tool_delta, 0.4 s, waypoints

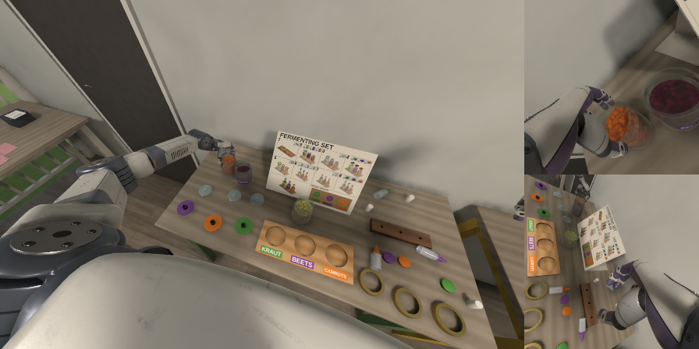R 567 342 132, 0 100 0, -50 0 87, 44, tips 15 17 124, 24 76 125, 6 77 125, -10 40 66, -21 39 60. L -181 658 615, 0 100 1, -54 0 -84, 72, tips 15 -4 125, 23 -91 126, 6 -91 125, -10 -40 62, -21 -40 56. Base. Head 20 52. Camera 769, 0 79 61, 100 0 0

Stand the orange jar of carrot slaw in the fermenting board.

R500500500500500500501t500500500i500500500m500500500r500500500l500500500 L500500489500500500485t503458492i498522499m500520497r500500497l500499496 B500500500
